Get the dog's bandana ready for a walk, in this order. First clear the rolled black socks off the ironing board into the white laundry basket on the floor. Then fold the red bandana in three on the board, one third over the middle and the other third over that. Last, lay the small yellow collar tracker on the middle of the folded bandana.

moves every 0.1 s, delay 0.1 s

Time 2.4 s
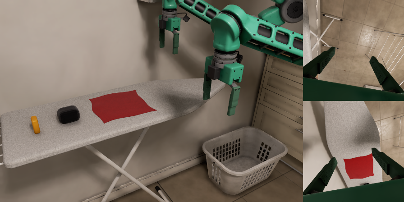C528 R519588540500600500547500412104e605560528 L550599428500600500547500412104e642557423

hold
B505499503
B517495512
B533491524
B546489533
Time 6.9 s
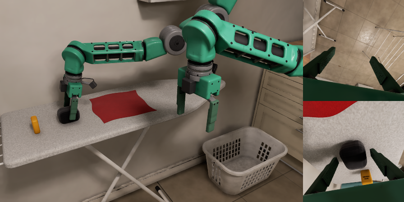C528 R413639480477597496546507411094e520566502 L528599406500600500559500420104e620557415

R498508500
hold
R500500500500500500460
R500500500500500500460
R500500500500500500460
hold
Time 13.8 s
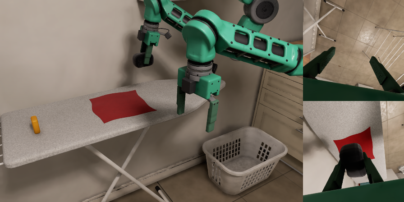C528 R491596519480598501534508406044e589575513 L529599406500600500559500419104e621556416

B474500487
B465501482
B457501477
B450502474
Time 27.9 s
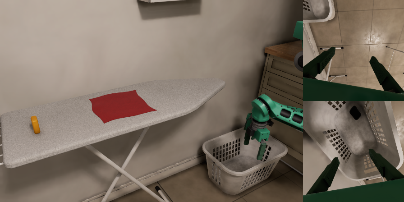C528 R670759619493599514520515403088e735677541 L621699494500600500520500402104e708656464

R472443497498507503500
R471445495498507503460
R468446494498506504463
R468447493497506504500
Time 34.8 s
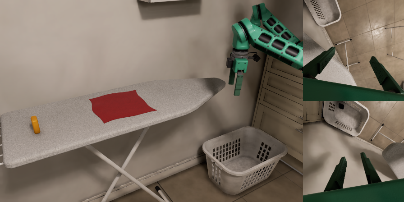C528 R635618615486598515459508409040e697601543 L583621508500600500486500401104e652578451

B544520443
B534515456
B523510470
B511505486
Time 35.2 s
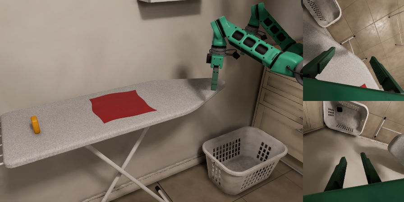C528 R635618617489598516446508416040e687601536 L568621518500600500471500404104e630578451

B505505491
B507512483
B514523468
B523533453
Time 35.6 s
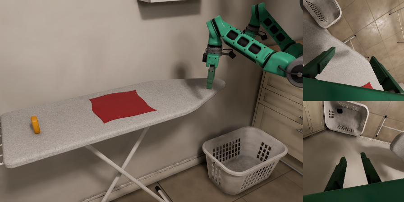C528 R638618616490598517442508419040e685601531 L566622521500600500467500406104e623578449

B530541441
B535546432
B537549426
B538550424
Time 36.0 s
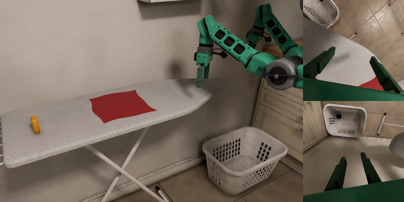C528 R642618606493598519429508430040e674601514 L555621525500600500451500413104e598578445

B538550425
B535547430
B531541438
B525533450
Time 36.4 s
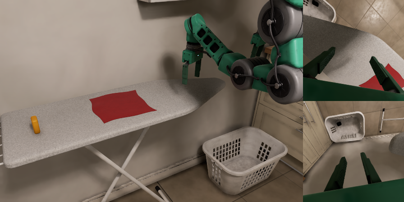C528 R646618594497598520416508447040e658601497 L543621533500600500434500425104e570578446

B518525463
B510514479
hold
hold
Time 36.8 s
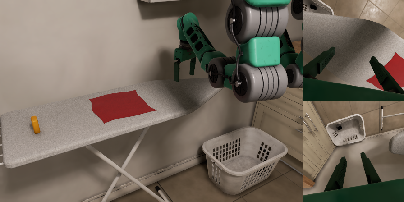C528 R646618588499598520411508455040e652601493 L539621537500600500427500432104e559578448

hold
hold
hold
hold
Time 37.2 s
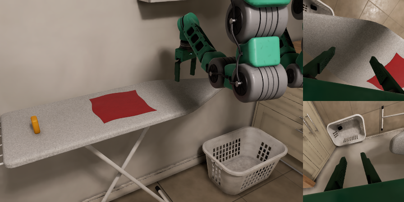C528 R647618589499598520411508455040e652601493 L539621537500600500427500432104e560578447

hold
R488501493500495499500 L494501496500506500460
R476502485500489499500e503499494 L487501491500512500460e498508495
R464503477500483499500e510497480 L480502486500517501460
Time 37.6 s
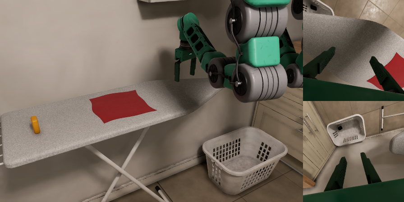C528 R645618588499598520413509452040e653601491 L538621537500600500424500435104e560579447

R460504474500481498500e513497481 L478502484501519501500e499506495
R457503473501479498500 L477501483501521501460
R456504473500479498500 L477503483501521501460
R455503472500479499500 L476502483501521501460
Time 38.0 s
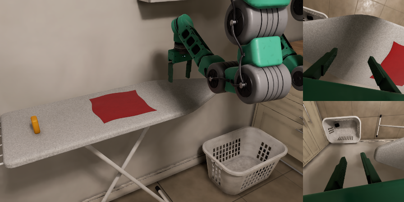C528 R629619578497598520428511431040e658600485 L530622531499600501410500456082e559582442

R455503472500479499500 L477502484500521501463
R456504472500479498500 L476502484500521501500
R456504472500479498500 L477502484500521501500
R456503473500479498500 L477503483500521501500
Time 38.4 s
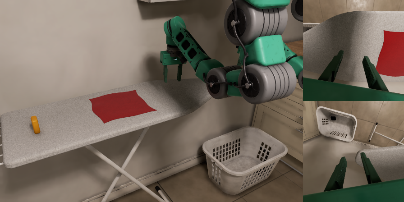C528 R612621568494598519450513414040e665600486 L521623525499600502401499483046e558585440

R456503473500479499500 L477502483500521501500
R456503473500479499500 L476502483501521501500
R456504473499479499500e500501511 L476502484501521501500e497513496
R456503472499480498500e492499519 L477502484501521501500e498509498
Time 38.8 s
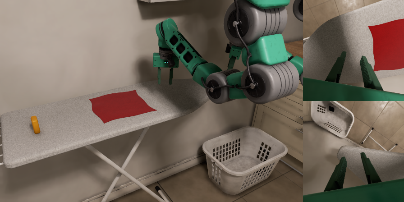C528 R595622557492598517476515404040e666600493 L512624518498600504401498511040e557588437

R456504472500479498500e493498513 L477502484500522502500e497510497
R455503473500479498500 L477502484500521501500e497508497
R456504472500479498500e479503517 L477503483500521501500e497505499
R456503472500479498500e484504511 L477502483500521501500e496507498
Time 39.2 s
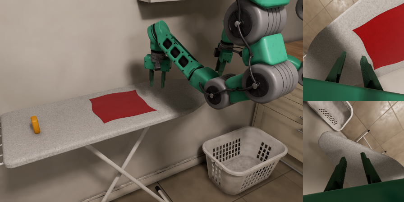C528 R579624547491599514504515401040e660600500 L503625512498600505408497538040e556591436

R456503472500479499500 L476502483501521501500
R457503472499480499500 L477502483501521501500
R456503473499479498500 L477503484501521501500
R456503473500479498500 L476501484500521501500
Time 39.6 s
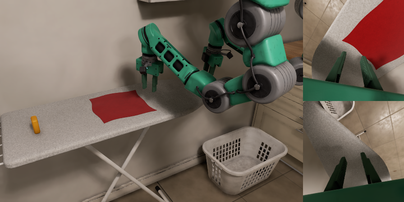C528 R562625536489599512531514406040e650599505 L494626506499600506422495562040e554594436

R456503473500479499500 L477502484500522501500
R456503472500479499500 L477502483500522501500
R457503472500479499500 L477502483501521501500
R457503472500480498500 L477502483501521501500
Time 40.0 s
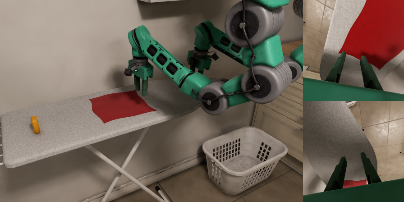C528 R545626526489599509556513418040e637598506 L485626500499600507443494582040e551595436

R457504473500480498500 L477502483500521501500
R457504473500479499500 L477502484500521501500
R457504473500479499500 L477502484500521501500
R457504473500479499500 L478502484501521501500
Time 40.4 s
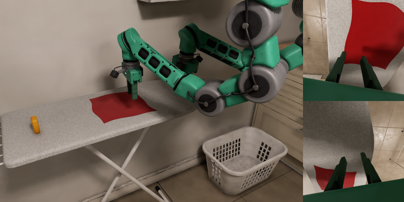C528 R528628516490599506576512436040e622595506 L476627494500600508468493594040e547596436

R457505473500480498500 L477502483501521501500
R456514472500480499500 L477502483501521501500
R458523474500483499500 L477502483500521501500
R468531480499489500500 L477503483500521501500
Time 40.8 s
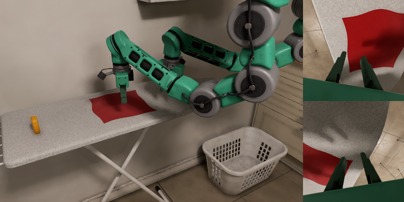C528 R512631505492600504591509459040e607590503 L468628488502600509495491599040e542597437

R479531487499494500500 L476506482500521501500
R490523495 L474514481501521501500
L474521481501520501500
L477528483500515501500
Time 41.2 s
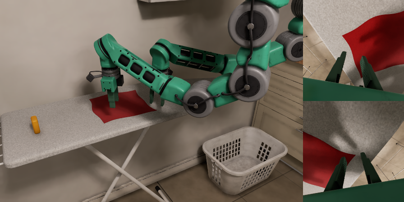C528 R504641500492600503594508466040e603589502 L458631481503600509523491597040e537598437

L483529488500509501500
L491522493
hold
hold
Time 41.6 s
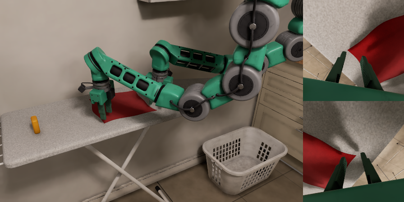C528 R504641501492600503594509466040e603590502 L452641476504600508533491594040e535600436

R500500500
hold
hold
R500500499e500495499 L496500494e499494498
R499501498 L492501490e498494498
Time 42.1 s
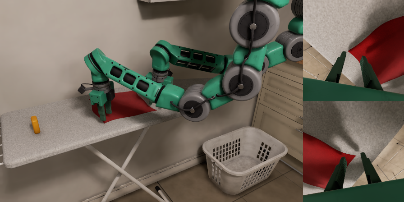C528 R504641501492600503594509466040e603589502 L452641476503600508533491594040e535600436

R496505499 L492505493
R494511500 L497511500
R494513503 L502513505
R496512502 L502512505
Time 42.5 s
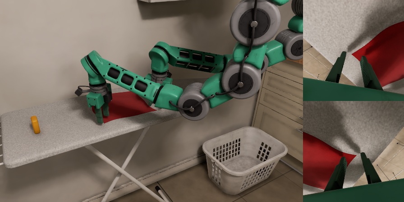C528 R502643500492600503594509466040e602588502 L450643475503600508533491594040e534599436

R497511501 L501511503
R498508500 L501509502
R499506501 L500505501
hold
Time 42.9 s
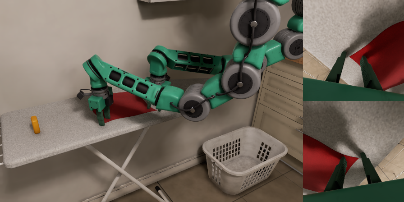C528 R502646501492600503594508466040e601588502 L450646476503600508533492594040e535600436

hold
R496503502 L501503503
R493502503 L501502505
R490502504 L501502506
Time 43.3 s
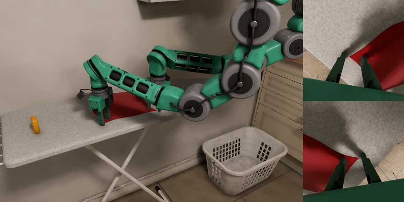C528 R501646501493600503594507466040e600587503 L450646476503600507533492594041e535600436

R491502504 L502502508
R493502503501500502500 L502502507
R496501502501500503500 L503502507
R497499501501500505500 L502501506503500499500
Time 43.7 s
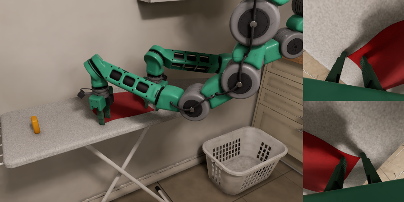C528 R498646502493600503594508466040e598586503 L451646477503600507533492594041e535600436

R498497501502500506500 L502499505505500499500
R498496501502500507500 L502497504506500498500
R497494501503500508500 L502495503507500498500
R497494501503500508500 L501493502509500497500
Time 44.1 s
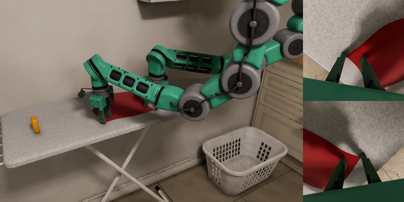C528 R498645502485599505593516466040e602589502 L451646479504599513533487593040e535600436

R497493501503500508500 L500492502511500497500
R497494501503500509500 L500492502512500496500
R497494501503500510500 L501493503513500496500
R497495501503500510500 L502494503513500496500
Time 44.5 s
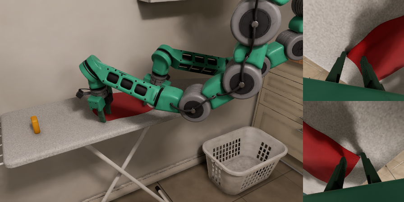C528 R497643503474596509590527467040e608593502 L452643480509596526532472591040e534599434

R496494501503500509500 L501495503512500496500
R496494501503500508500 L500496503509500497500
R496494501502500507500 L500497503506500498500
R497496501502500506500 L501499502503500499500
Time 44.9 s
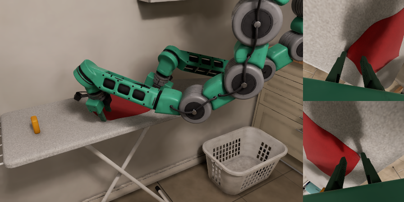C528 R495641503463592513587539469040e612596501 L452641481513591540530458586040e534599432

R498498501 L501502501
R498501501501500502500 L500504501
R497502501 L500504501
R497503501 L500503501
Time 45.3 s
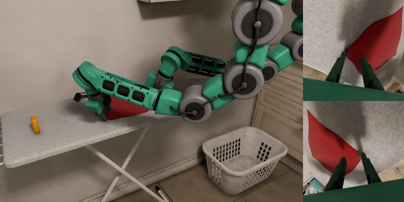C528 R494640503459590515585543469040e613597501 L452642481514590541530457585040e534600432

R497504501 L501503501
R498504501 L500503499
R499505501 L499502498
R499505501 L499501497
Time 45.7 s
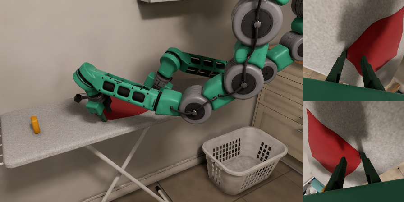C528 R493641504459590515585544469040e613597501 L452643482514590541530457585040e534600432

R499504500 L499501497
R499502500
hold
hold
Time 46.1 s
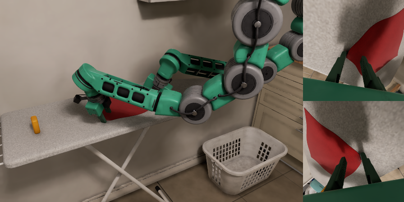C528 R493643504459590515585543469040e613597501 L452643481514590541530457585040e534600431

R500500500500500500491 L500500500500500500491
hold
hold
hold
hold
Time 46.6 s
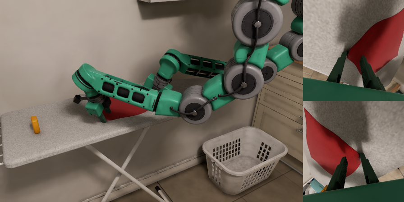C528 R493643504459590515585543469031e613597501 L452643481514590541530457585032e534600431

hold
R500501500500500500491 L500501499500500500491
R501502500 L499502498
R503504499500500500487 L499503497500500500486
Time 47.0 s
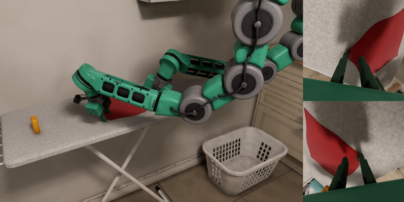C528 R493643504459590515585543469023e613597501 L452643480514590541530457585023e534600431

R504504499 L499504496
R505505498500500500483 L499505496500500500482
R504505498 L499505496
R504505498 L498504496
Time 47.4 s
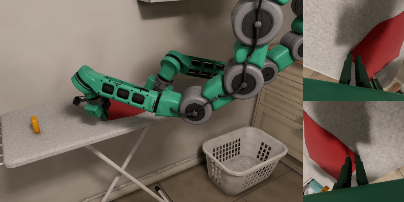C528 R495644503459590515585543469006e614598501 L451645479514590541530457585005e534600431

R505506498 L498505495
R508509498 L499505494
R508508498 L499505494
R508508498
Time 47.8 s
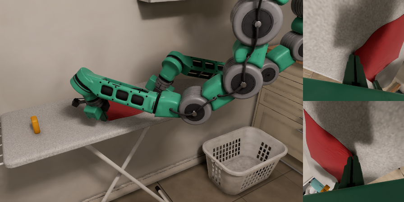C528 R495644503457589515584545469002e616598501 L451645478514590542530455584002e533600431

hold
L501504496
hold
hold
R512501500498503497500 L503497498497498499500
